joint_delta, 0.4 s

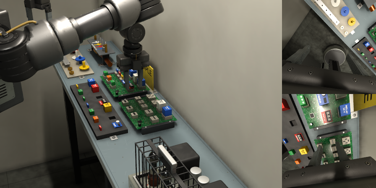R joints 103 23 -119 88 -66 13 -84, 575 -219 941, 0 0 -100, 86 -52 0, 40. L joints 122 28 -123 92 -72 28 151, 565 267 1086, 0 0 -100, 0 -100 0, 110. Torso joints 756. Base. Camera -451 -1056 1619, 69 54 -48, 61 -79 -2

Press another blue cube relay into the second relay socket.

R476364537426484514570500 L500501500501500500500500 B500500500
